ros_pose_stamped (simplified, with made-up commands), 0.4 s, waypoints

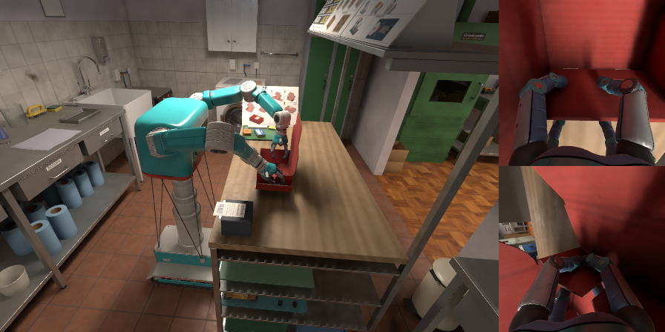R 559 -169 35, 75 6 -66, -54 62 -56, 2, tips 0 -7 122, 6 0 123, 0 8 123, -6 0 122. L 546 76 49, 1 -3 -100, -70 -71 1, 60, tips 0 36 123, 36 0 123, 0 -37 123, -38 0 123. Base. Camera 479 -1111 688, -7 85 -52, 100 10 3
right_pose: {position: {x: 0.5591, y: -0.1693, z: 0.0355}, orientation: {x: -0.405, y: 0.816, z: -0.154, w: 0.381}}
right_gripper: {position: 0.0020}
right_thumb: {thumb_x: 0.0000, thumb_y: -0.0072, thumb_z: 0.1216}
right_index: {index_x: 0.0064, index_y: 0.0000, index_z: 0.1229}
right_middle: {middle_x: 0.0000, middle_y: 0.0082, middle_z: 0.1229}
right_ring: {ring_x: -0.0064, ring_y: 0.0000, ring_z: 0.1222}
left_pose: {position: {x: 0.5456, y: 0.0763, z: 0.0490}, orientation: {x: 0.925, y: -0.379, z: 0.010, w: 0.010}}
left_gripper: {position: 0.0602}
left_thumb: {thumb_x: 0.0000, thumb_y: 0.0363, thumb_z: 0.1226}
left_index: {index_x: 0.0365, index_y: 0.0000, index_z: 0.1226}
left_middle: {middle_x: 0.0000, middle_y: -0.0373, middle_z: 0.1233}
left_ring: {ring_x: -0.0378, ring_y: 0.0000, ring_z: 0.1231}
base: {forward: 0.0000, left: 0.0000, turn_left: 0.000}

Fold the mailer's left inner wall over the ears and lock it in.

right_pose: {position: {x: 0.5590, y: -0.1697, z: 0.0259}, orientation: {x: -0.405, y: 0.813, z: -0.158, w: 0.388}}
right_gripper: {position: 0.0000}
right_thumb: {thumb_x: 0.0000, thumb_y: 0.0154, thumb_z: 0.1040}
right_index: {index_x: -0.0276, index_y: 0.0010, index_z: 0.0918}
right_middle: {middle_x: 0.0000, middle_y: -0.0258, middle_z: 0.0919}
right_ring: {ring_x: 0.0256, ring_y: 0.0000, ring_z: 0.0931}
left_pose: {position: {x: 0.5484, y: 0.0741, z: 0.0400}, orientation: {x: 0.926, y: -0.375, z: -0.012, w: -0.041}}
left_gripper: {position: 0.0612}
left_thumb: {thumb_x: 0.0000, thumb_y: 0.0368, thumb_z: 0.1236}
left_index: {index_x: 0.0349, index_y: 0.0000, index_z: 0.1229}
left_middle: {middle_x: 0.0000, middle_y: -0.0374, middle_z: 0.1233}
left_ring: {ring_x: -0.0376, ring_y: 0.0000, ring_z: 0.1230}
